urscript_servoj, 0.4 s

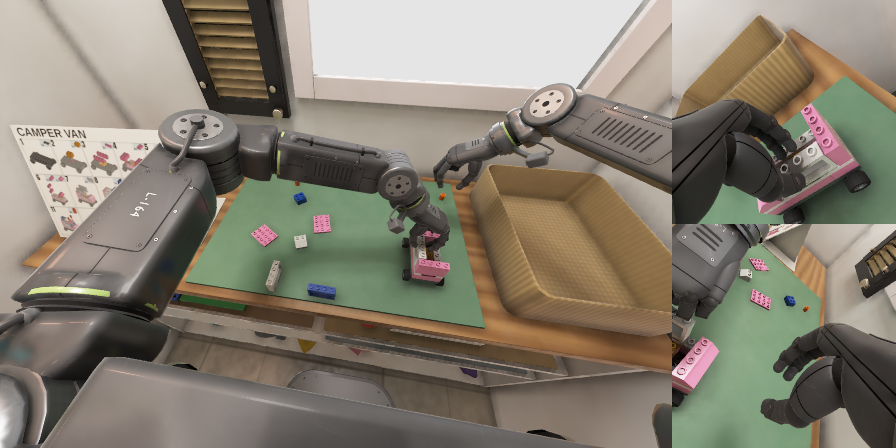R joints 102 47 -104 79 129 -64 -58, 569 -198 183, 0 0 -100, 16 99 0, 28, tips 13 19 104, 20 59 105, 5 59 105, -8 34 56, -18 33 50. L joints 94 10 -102 93 100 -41 -9, 432 -144 117, -3 -2 -100, -4 100 -2, 21, tips 12 -21 104, 20 -55 106, 6 -55 105, -8 -34 49, -18 -33 44. Torso joints 675. Base. Head 8 51. Camera 130 10 539, 62 9 -78, 15 -99 0
servoj([1.7777, 0.8233, -1.8132, 1.3754, 2.2578, -1.1212, -1.0170]) # right
rq_move(167) # right
set_thumb([0.013, 0.019, 0.104]) # right
set_index([0.020, 0.059, 0.105]) # right
set_middle([0.005, 0.059, 0.105]) # right
set_ring([-0.008, 0.034, 0.056]) # right
set_little([-0.018, 0.033, 0.050]) # right
servoj([1.6409, 0.1789, -1.7847, 1.6309, 1.7534, -0.7111, -0.1552]) # left
rq_move(188) # left
set_thumb([0.012, -0.021, 0.104]) # left
set_index([0.020, -0.055, 0.106]) # left
set_middle([0.006, -0.055, 0.105]) # left
set_ring([-0.008, -0.034, 0.049]) # left
set_little([-0.018, -0.033, 0.044]) # left
set_torso([0.675])
set_base([0.000, 0.000, 0.0000])
set_head([0.1481, 0.8949])

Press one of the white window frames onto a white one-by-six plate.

rq_move(166) # right
set_thumb([0.013, 0.020, 0.105]) # right
set_ring([-0.009, 0.034, 0.055]) # right
set_little([-0.018, 0.033, 0.051]) # right
servoj([1.6423, 0.2263, -1.7452, 1.6487, 1.8127, -0.7834, -0.2547]) # left
rq_move(178) # left
set_thumb([0.012, -0.020, 0.104]) # left
set_index([0.020, -0.057, 0.106]) # left
set_middle([0.006, -0.057, 0.106]) # left
set_ring([-0.008, -0.034, 0.053]) # left
set_little([-0.018, -0.032, 0.048]) # left
set_base([0.000, 0.000, -0.0001])
set_head([0.1463, 0.8947])
